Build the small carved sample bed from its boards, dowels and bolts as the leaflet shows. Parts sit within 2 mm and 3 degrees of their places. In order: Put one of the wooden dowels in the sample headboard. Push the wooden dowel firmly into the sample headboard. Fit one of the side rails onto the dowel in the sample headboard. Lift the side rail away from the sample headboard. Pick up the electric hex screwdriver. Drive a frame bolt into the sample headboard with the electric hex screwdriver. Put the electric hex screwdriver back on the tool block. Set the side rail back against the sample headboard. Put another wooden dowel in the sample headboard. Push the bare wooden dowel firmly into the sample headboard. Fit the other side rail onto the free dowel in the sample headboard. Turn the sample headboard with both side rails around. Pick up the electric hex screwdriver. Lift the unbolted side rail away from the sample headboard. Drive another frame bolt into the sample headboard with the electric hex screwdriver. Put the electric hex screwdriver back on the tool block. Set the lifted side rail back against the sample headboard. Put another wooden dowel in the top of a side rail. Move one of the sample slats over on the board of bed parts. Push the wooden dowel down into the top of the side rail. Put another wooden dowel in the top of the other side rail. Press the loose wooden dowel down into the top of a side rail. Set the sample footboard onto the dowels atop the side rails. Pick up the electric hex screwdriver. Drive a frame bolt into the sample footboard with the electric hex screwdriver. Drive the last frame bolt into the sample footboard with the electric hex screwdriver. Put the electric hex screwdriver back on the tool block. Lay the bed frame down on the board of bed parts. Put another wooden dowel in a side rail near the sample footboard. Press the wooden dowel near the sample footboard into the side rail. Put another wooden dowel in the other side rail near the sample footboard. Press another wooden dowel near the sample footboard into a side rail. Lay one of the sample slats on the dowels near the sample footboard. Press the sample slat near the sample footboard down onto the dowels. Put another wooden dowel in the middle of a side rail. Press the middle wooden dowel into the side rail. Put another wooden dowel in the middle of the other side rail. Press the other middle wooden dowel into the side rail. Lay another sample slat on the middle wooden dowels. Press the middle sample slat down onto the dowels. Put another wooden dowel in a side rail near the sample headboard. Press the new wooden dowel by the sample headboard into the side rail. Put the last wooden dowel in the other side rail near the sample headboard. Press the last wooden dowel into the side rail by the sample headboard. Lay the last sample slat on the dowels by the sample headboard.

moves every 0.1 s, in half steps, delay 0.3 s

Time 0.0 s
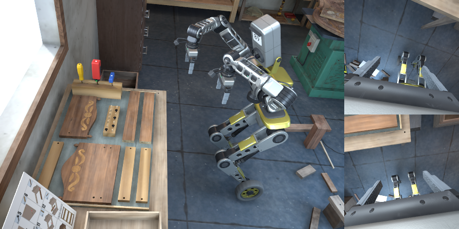C542 R548730609500600500489500599110e589689666 L585727546500600500489500599110e640687501

hold
R500498500 L500498500
R500490500e500490500 L500490500e500490500
R500480500e500478500 L500480500e500478500
R500470500e500470500 L500470500e500470500
R500464500e500464500 L500464500e500464500
R500456500e502460499 L500456500e500458500
R500448500e502458496 L500448500e500456503
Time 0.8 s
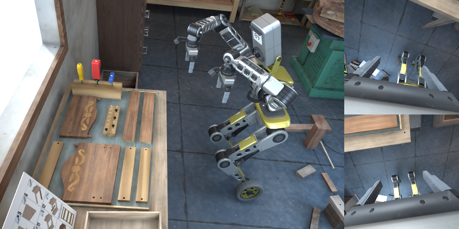C542 R548727609500600500489500599110e589684666 L585724546500600500489500599110e640683501

R500452500e500460497 L500452500e500458503
R500460500e500460500 L500460500e500460500
R500464500e500460500 L500464500e500460500
R500462500e500460500 L500462500e500460500
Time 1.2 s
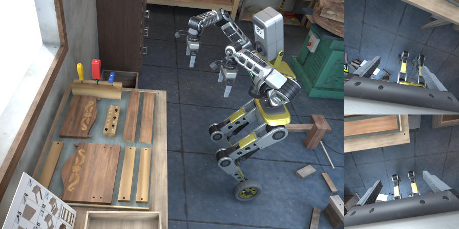C542 R548716609500600500489500599110e590675666 L585713546500600500489500599110e640674501

R500462500e498460501 L500462500e500460500
R500460500e498460501 L500460500e500460500
R500458500e500460500 L500458500e500460500
R500460500e500460500 L500460500e500460500
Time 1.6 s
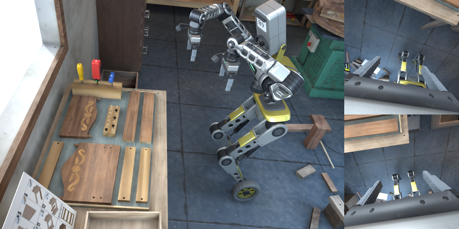C542 R548707609500600500489500599110e589666666 L585704546500600500489500599110e640665501

R500460500e500460500 L500460500e500460500
R500462500e500460500 L500462500e500460500
R500460500e500460500 L500460500e500460500
R500460500e500460500 L500460500e500460500
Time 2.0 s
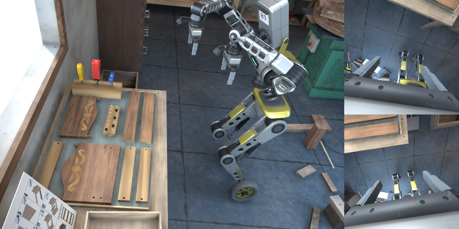C542 R548698609500600500489500599110e589657666 L585696546500600500489500599110e640655501

R500462500e500460500 L500462500e500462500
R500464500e500462500 L500464500e500462500
R500462500e500462500 L500464500e500462500
R500460500e500462500 L500460500e500462500
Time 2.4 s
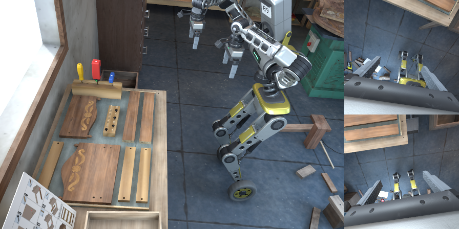C542 R548690609500600500489500599110e590648666 L585686546500600500489500599110e640647501

R500462500e500462500 L500460500e500462500
R500464500e500462500 L500464500e500462500
R500464500e500462500 L500464500e500462500
R500464500e500462500 L500462500e500462500
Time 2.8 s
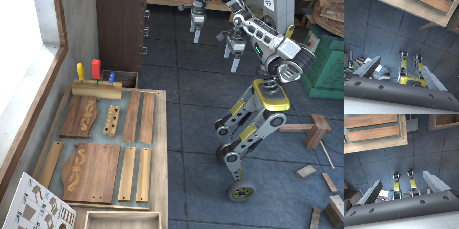C542 R548680609500600500489500599110e590640666 L585677546500600500489500599110e640638501

R500468500e500462503 L500468500e500464497
R500476500e498466504 L500478500e499468496
R500488500e498482504 L500488500e499482496
hold
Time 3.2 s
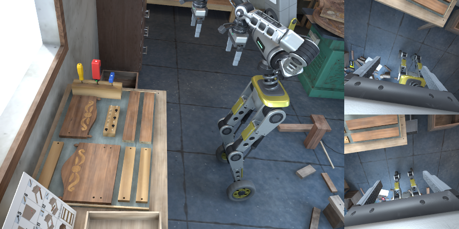C542 R548673609500600500489500599110e590631666 L585670546500600500489500599110e640630501

hold
hold
hold
R500498500 B500500501
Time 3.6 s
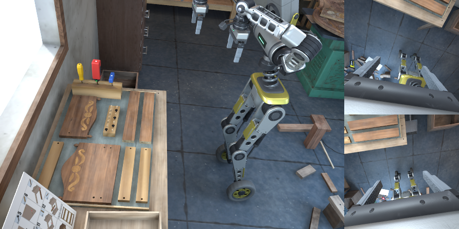C542 R548671609500600500489500599110e589629666 L585668546500600500489500599110e640627501

B502500506
B504500514
B506500522
B508500530
L502500499 B511500538
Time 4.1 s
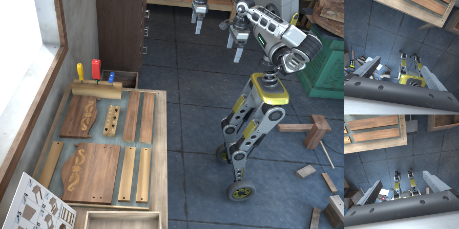C542 R547670607500600500488500599110e587629665 L586667545500600500487500599110e641627500

R499500498 B513501545
B515501551
R500500497 B516501557
B517501563
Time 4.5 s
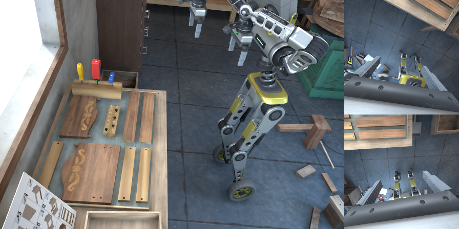C542 R544670595500600500478500597110e577629655 L589668537500600500477500597110e649628498

L502498499 B519501568
B520501572
B521502575
B521502577
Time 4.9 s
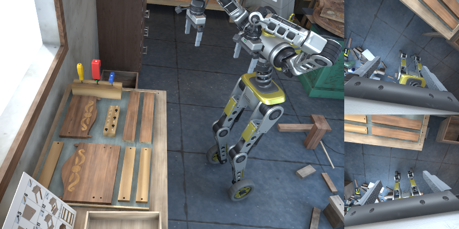C542 R542671571500600500460500592110e562629635 L596668523500600500460500592110e663628495

R502498499 B522501579
B522501580
R500500500 B523502581
B523502580
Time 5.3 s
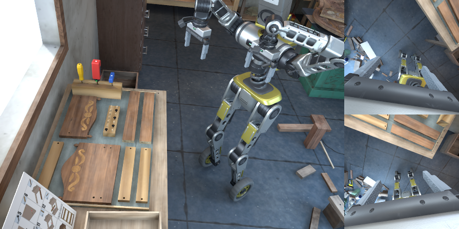C542 R545671541500600500440500580110e550629608 L609667507500600500439500580110e682628496

B522502578
B521502575
B520501572
B519501569
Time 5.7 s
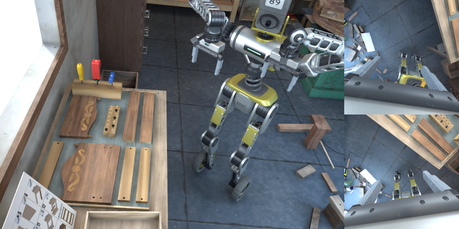C542 R556671511500600500422500562110e544629577 L627667494500600500422500562110e699628501

B517501564
B516501558
B515501552
B513501546
